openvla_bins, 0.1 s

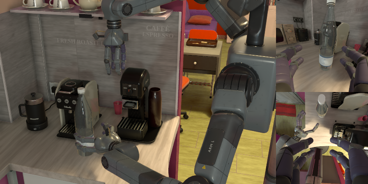R -94 -102 1482, 2 92 40, 17 -40 90, 51, tips 22 -35 176, 22 34 176, -22 34 176, -22 -34 176. L -208 189 1531, -62 -20 76, 78 -27 57, 122, tips 22 70 176, 22 -71 176, -22 -71 176, -22 71 176. Camera 952, -1 -91 -40

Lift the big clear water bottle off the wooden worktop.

126 129 127 128 137 132 87 128 128 128 128 128 128 128 128 128 128 128 128 131 124 132 133 128 133 206 128 128 128 128 128 128 128 128 128 128 128 128
